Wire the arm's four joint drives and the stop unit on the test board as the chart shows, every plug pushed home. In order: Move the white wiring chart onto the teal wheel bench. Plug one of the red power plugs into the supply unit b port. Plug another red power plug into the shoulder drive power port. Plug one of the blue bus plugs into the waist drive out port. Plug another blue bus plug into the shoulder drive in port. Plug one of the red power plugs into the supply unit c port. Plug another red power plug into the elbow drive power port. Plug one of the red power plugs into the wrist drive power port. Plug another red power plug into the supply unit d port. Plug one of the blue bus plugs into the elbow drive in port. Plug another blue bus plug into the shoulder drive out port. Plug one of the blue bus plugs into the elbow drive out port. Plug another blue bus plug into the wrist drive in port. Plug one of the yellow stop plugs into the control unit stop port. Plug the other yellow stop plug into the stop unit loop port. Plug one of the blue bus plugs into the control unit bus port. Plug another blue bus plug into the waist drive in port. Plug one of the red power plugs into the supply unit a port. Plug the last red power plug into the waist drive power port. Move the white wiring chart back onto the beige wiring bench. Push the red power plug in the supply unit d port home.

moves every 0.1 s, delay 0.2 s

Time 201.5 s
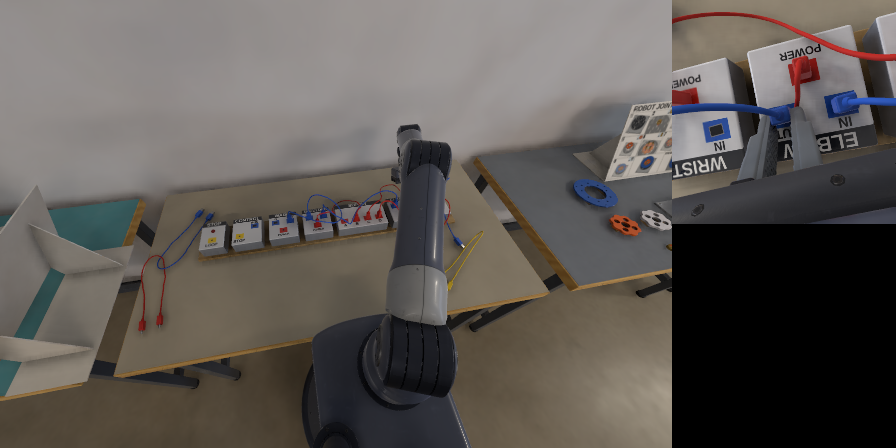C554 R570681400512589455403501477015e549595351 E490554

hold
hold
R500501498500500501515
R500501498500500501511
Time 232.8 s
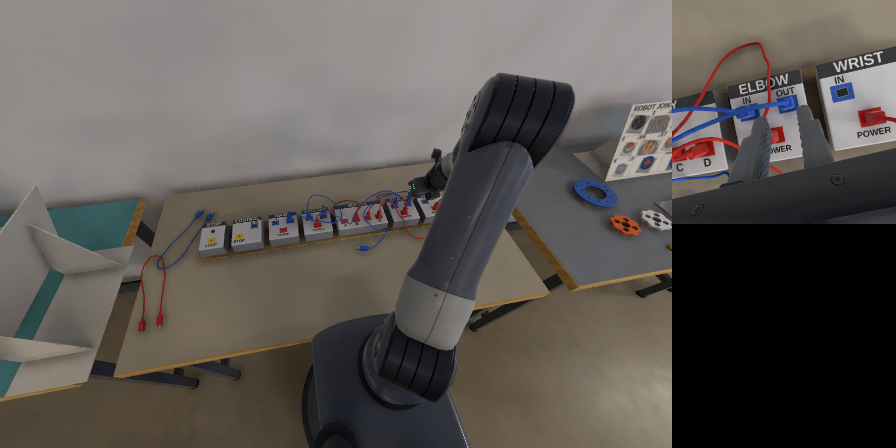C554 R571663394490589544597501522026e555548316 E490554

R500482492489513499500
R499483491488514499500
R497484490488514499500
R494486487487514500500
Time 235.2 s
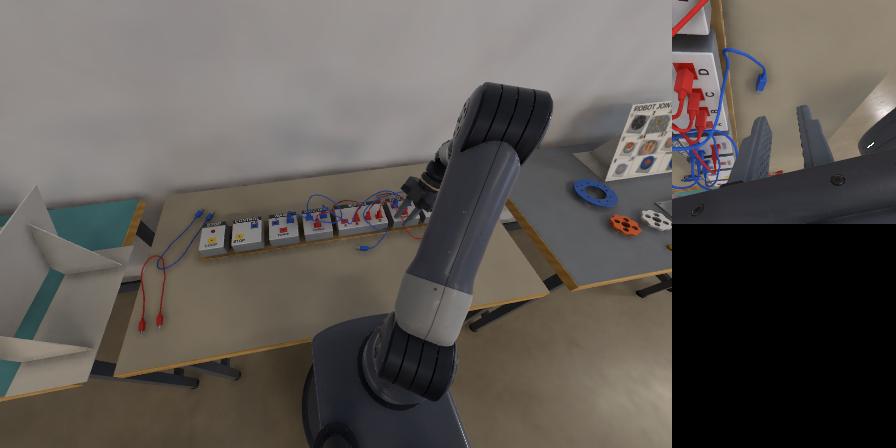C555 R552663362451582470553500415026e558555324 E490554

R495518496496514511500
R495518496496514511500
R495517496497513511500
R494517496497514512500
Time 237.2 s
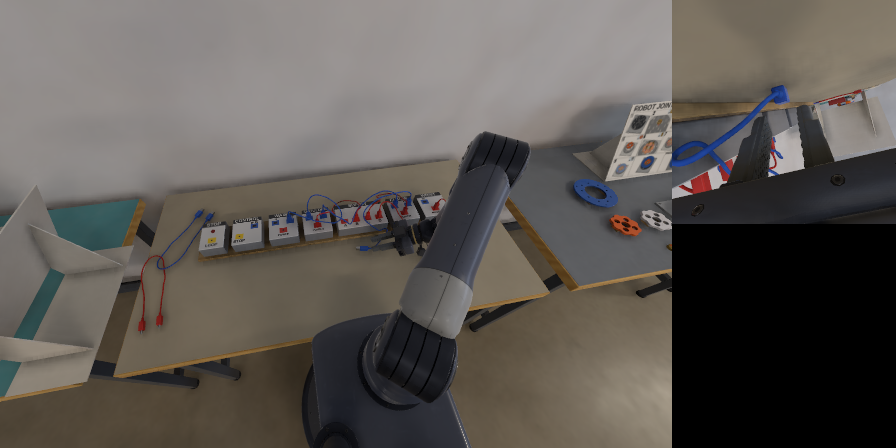C555 R532690358411545501499500400026e573583338 E490554

R494507499
R498505499
R500502500
hold
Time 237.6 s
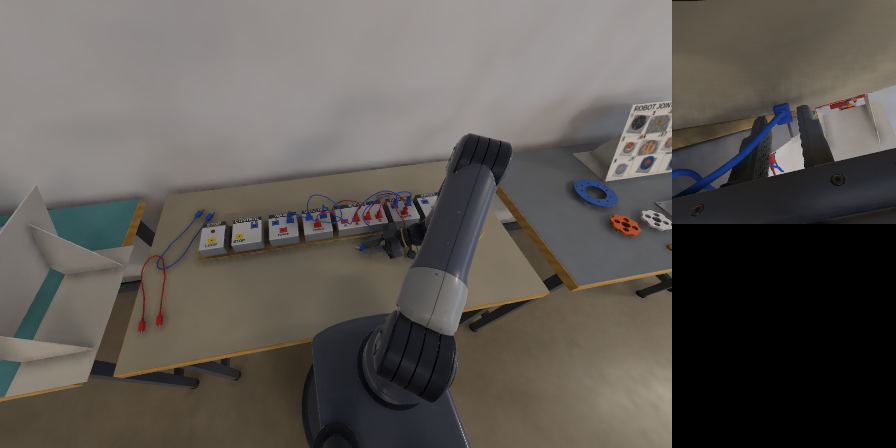C555 R526695358411545501499500400026e570586341 E490554

hold
hold
R499499498500505500500
R499499497500509500500
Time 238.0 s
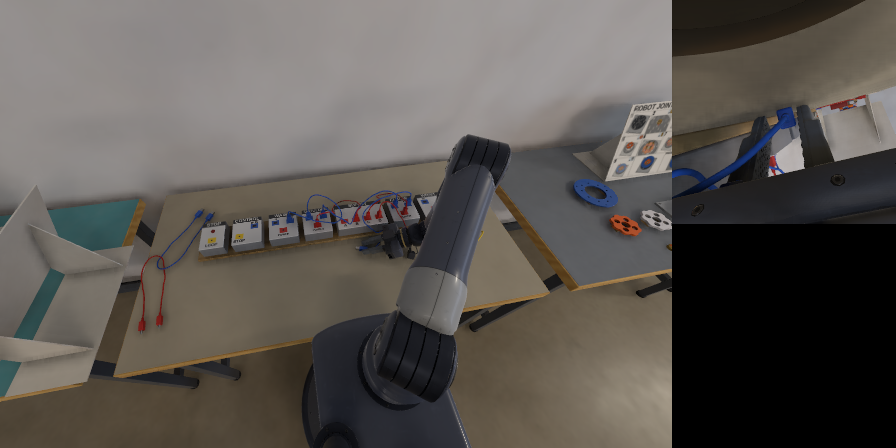C555 R526695358411545501499500400026e570586341 E490554

R500499497500507500500
hold
hold
R500499500500500500474
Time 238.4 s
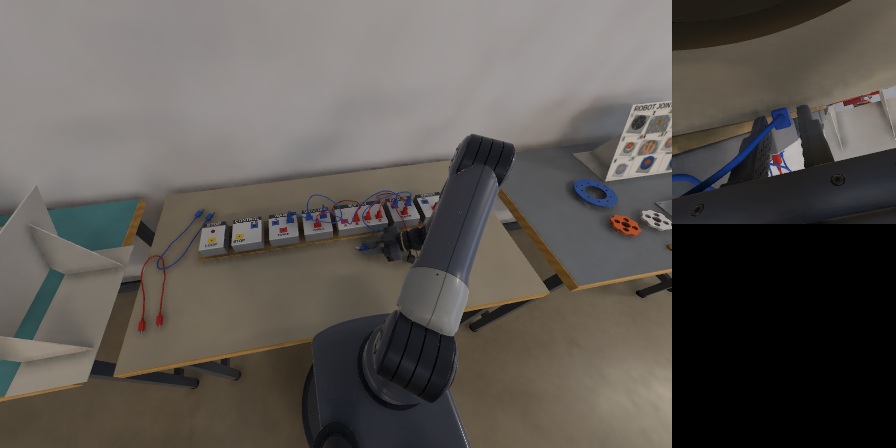C555 R526695358411545509490500401026e571585340 E490554

hold
hold
hold
R499498499
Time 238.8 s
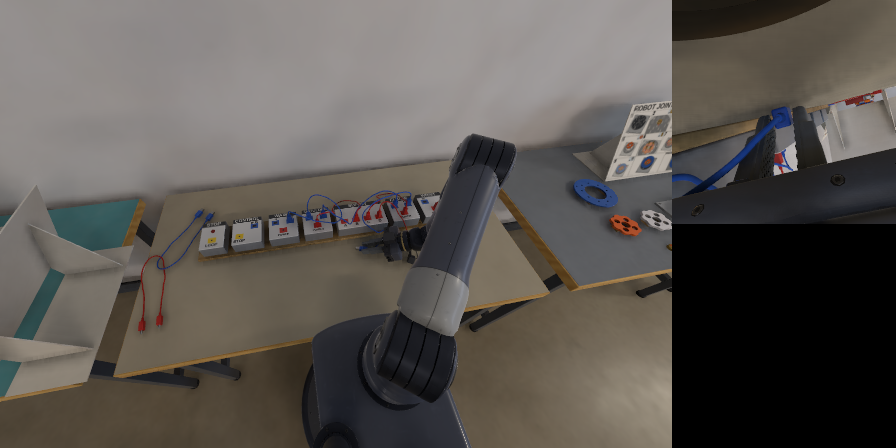C555 R526695358411545509489500401014e571585340 E490554

R499488500
R500476501500499498500
R502464503500498491500
R504456505499497485500
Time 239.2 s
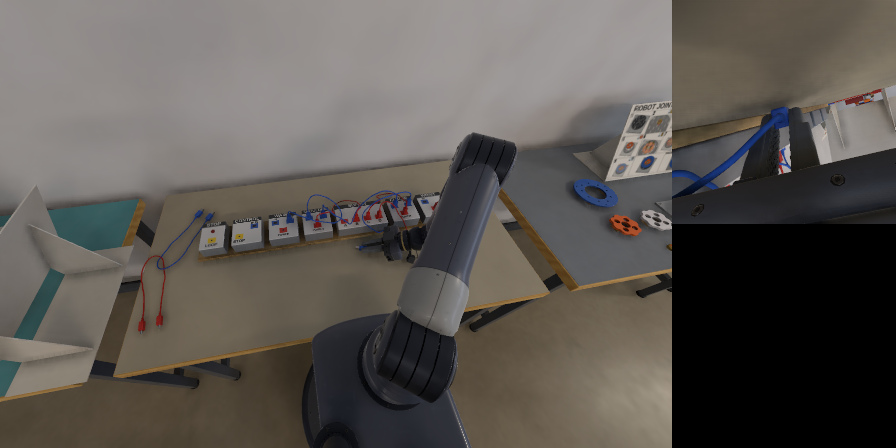C555 R525693358411545509489500401012e570583339 E490554

R505452507499497482500
R507453509499496481500
R510454511499496481500
R512456513499497481500
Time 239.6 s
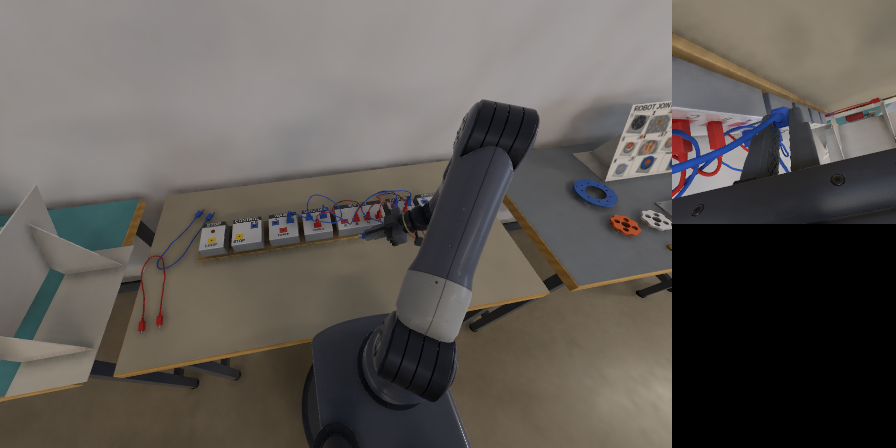C555 R527675360422562506493500400012e560561328 E490554

R516457514499497481500
R520460516500496482500
R524465520500496482500
R528469522500496481500
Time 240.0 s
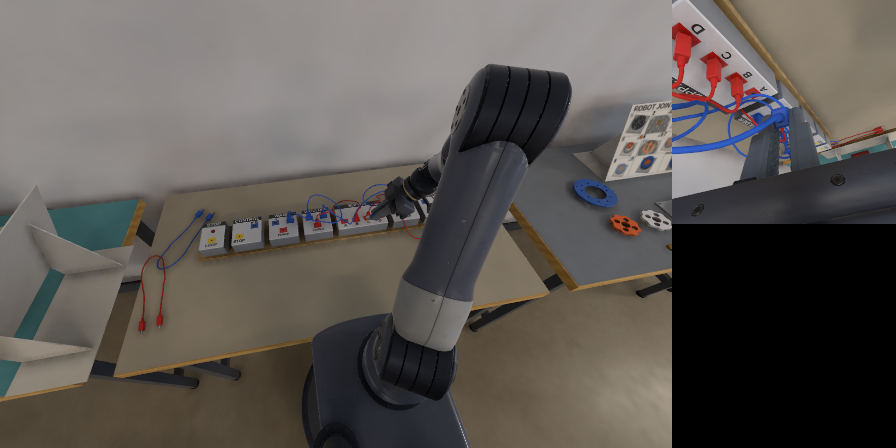C555 R533655366443582501498500400012e549544312 E490554

R533474524501497481500
R536479525501497481500
R539487526501497480500
R540493527501496480500
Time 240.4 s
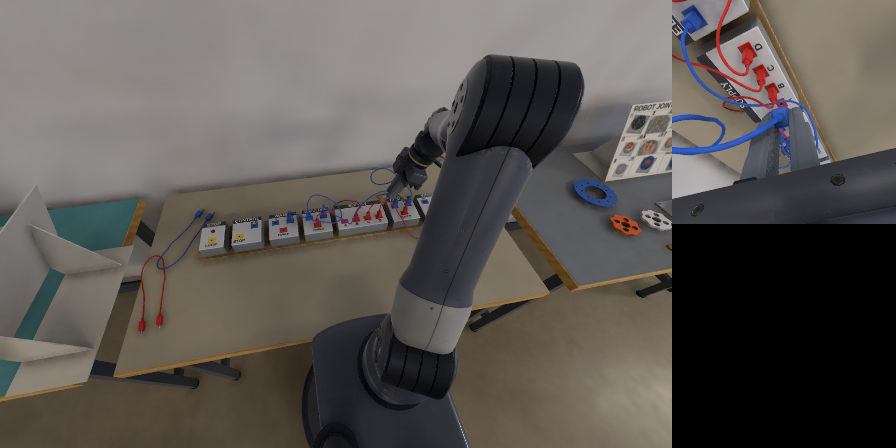C555 R545642376467595499504500400012e545541307 E490554

R540500526502496481500
R540507525502496481500
R539515524502496481500
R536522523503496481500
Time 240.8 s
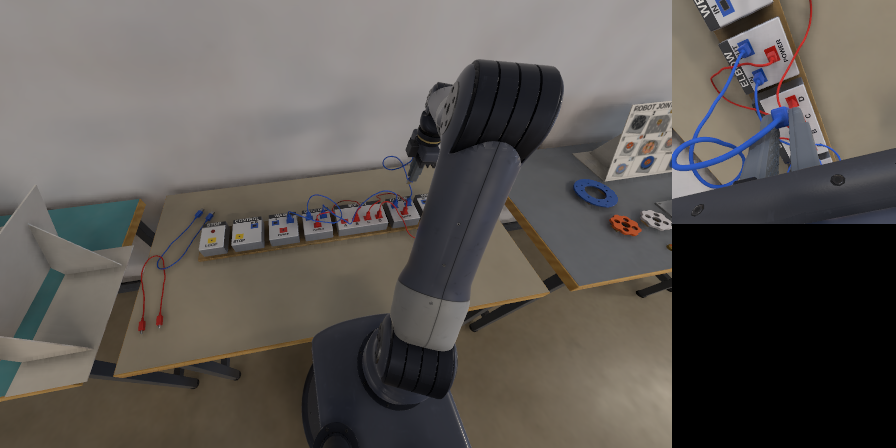C555 R562638387496600500509500400012e546544313 E490554

R531530519503497481500
R527538516503497481500
R521544511503496482500
R516546507503496484500
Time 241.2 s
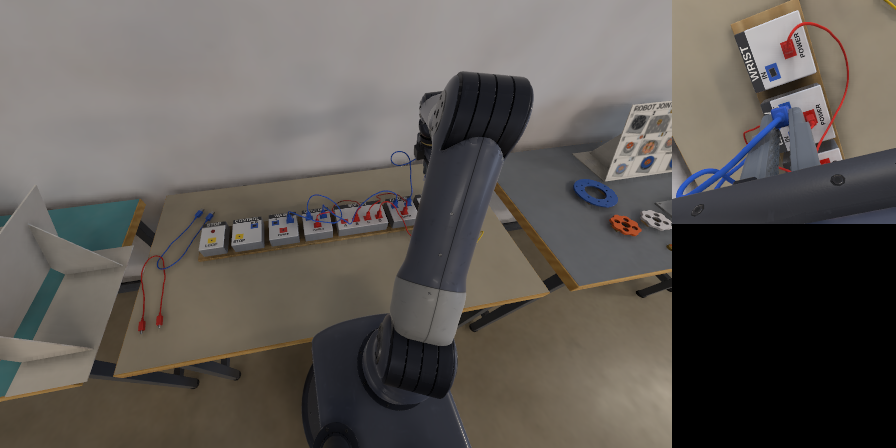C555 R578647397524597503514500401012e547551322 E490554

R509542504502498491500
R504536501
R501527499
R500517498
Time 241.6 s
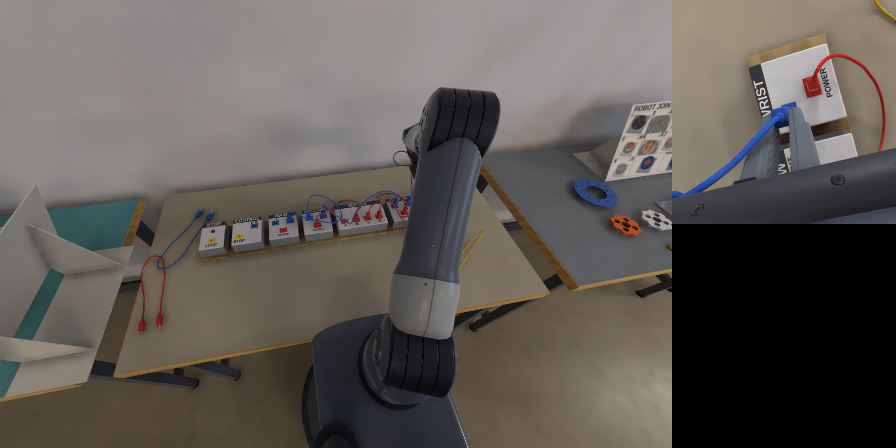C555 R586665402544589508517500402012e547560332 E490554

R500508498
hold
R500500499
hold
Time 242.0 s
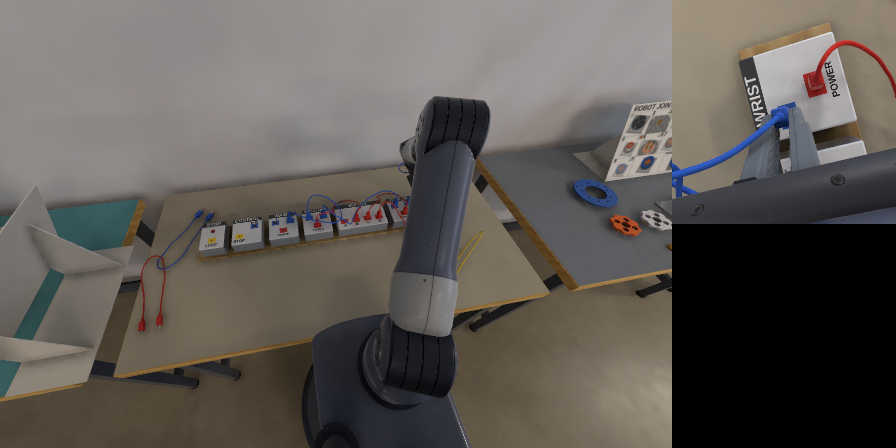C555 R586673402544589508518500402012e547565335 E490554

hold
hold
hold
hold
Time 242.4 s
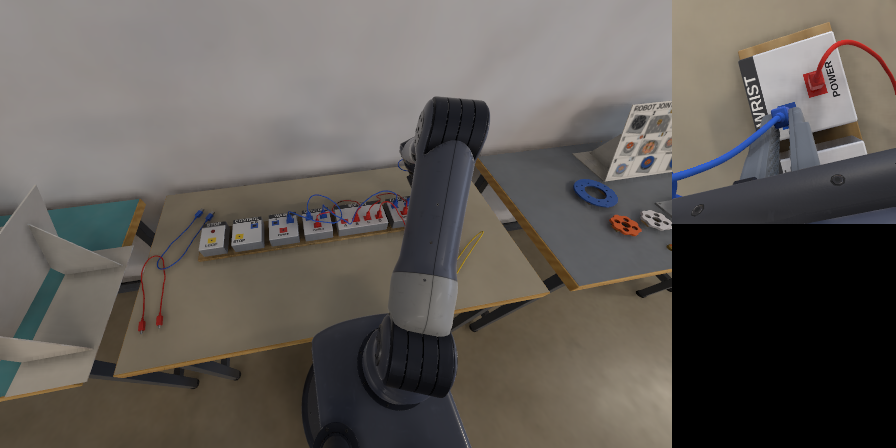C555 R586673402544589508518500402012e547565335 E490554

hold
R501504498501496500500
R501508498502492499500
R501507498
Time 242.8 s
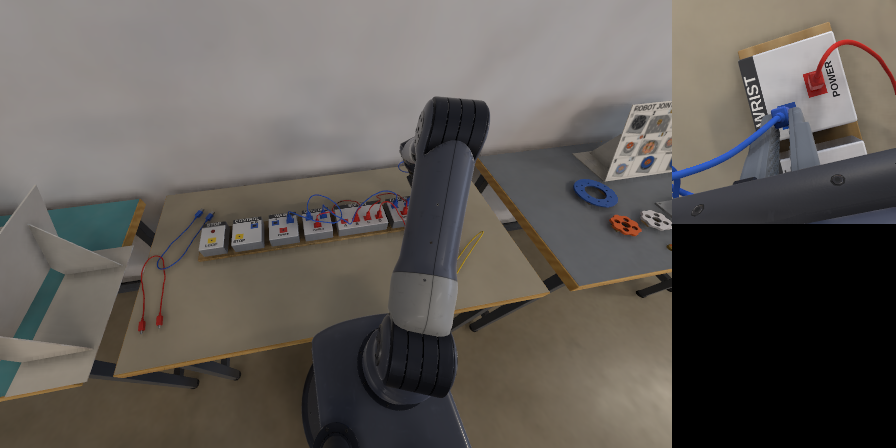C555 R586673402544589508518500402012e547565335 E490554

R500505499500498500500
R500504499
R500504499
R500504499
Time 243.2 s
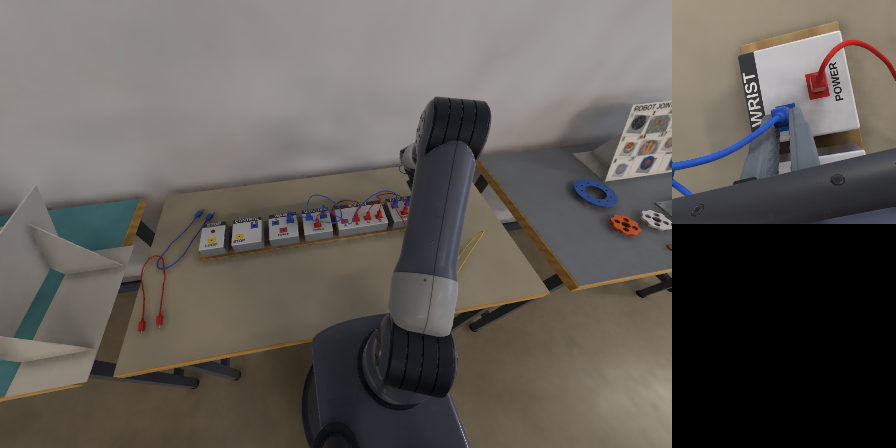C555 R586677401544589512525501403012e548565335 E490554

R500505499
hold
hold
hold
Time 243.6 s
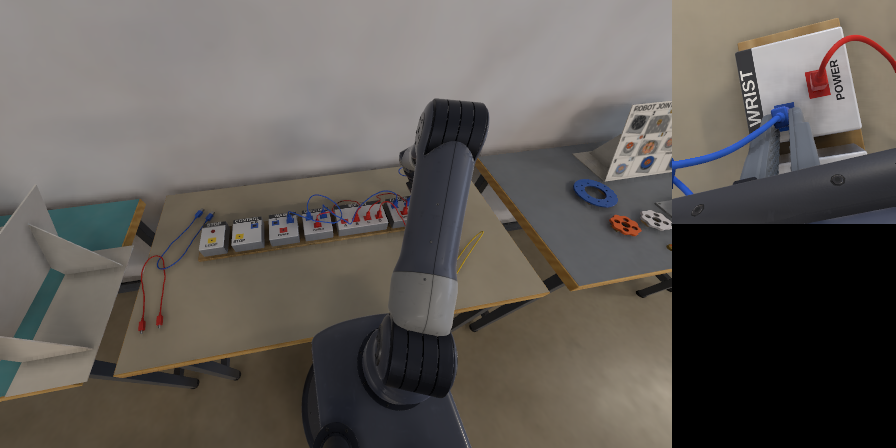C555 R586678401544589512525501403012e548566336 E490554

hold
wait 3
R500504499
R500506499
R500508499
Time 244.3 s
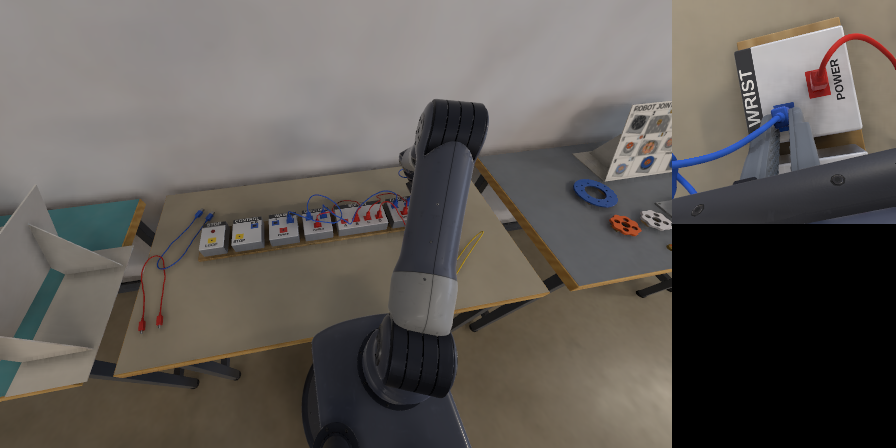C555 R586679401544589512525501403012e548566336 E490554

R501509499
R501511499
R501510499
hold
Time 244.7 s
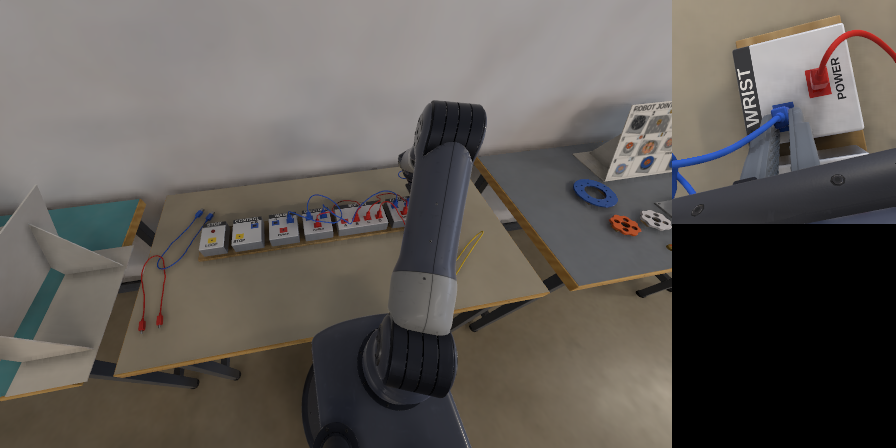C554 R586680402545589512525501403012e548567337 E490554

hold
R500506499
R501503499
R501500499
R501498499
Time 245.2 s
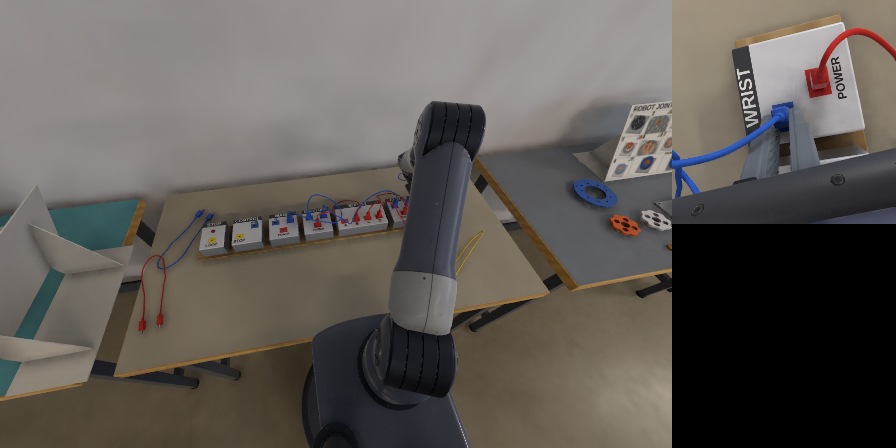C554 R586680402545588512525501403012e548567338 E490554

hold
hold
R500498499500500500514
R500498499500500500511
